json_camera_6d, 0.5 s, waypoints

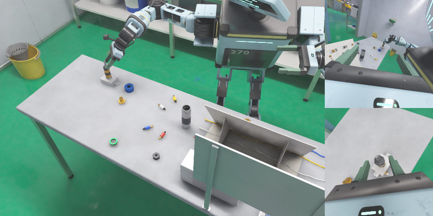R -305 -246 1521, -60 64 49, -22 -71 67, 54. L 463 -190 1074, -97 -5 22, 16 -82 55, 110. Camera 1073, -6 -67 -74
{"right": {"position": [-0.305, -0.246, 1.521], "rotation": [-0.770, -0.296, -0.565, -0.215, -0.713, 0.667], "gripper": 0.054}, "left": {"position": [0.463, -0.190, 1.074], "rotation": [-0.150, -0.569, -0.809, 0.165, -0.821, 0.547], "gripper": 0.110}}

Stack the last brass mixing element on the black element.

{"right": {"position": [-0.233, -0.256, 1.441], "rotation": [-0.731, -0.194, -0.654, -0.390, -0.667, 0.634], "gripper": 0.054}, "left": {"position": [0.463, -0.190, 1.074], "rotation": [-0.149, -0.569, -0.809, 0.164, -0.821, 0.547], "gripper": 0.110}}
